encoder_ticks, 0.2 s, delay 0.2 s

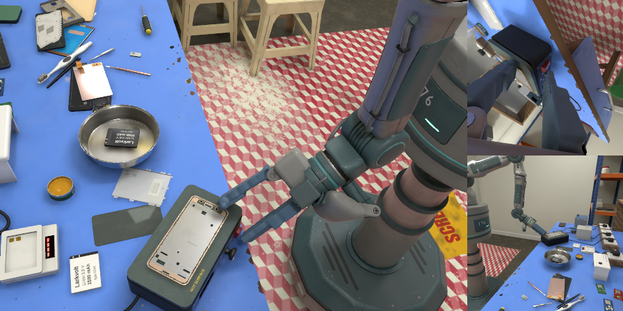R joints -18 62 125 7 -59 -33, 576 148 52, 77 14 -62, -49 76 -44, 50. Torso joints 264. Camera 744 438 643, -25 -58 -77, -96 28 10
1846,2757,3467,2127,1381,1677,50,264

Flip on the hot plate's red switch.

1863,2761,3453,2108,1394,1682,42,264
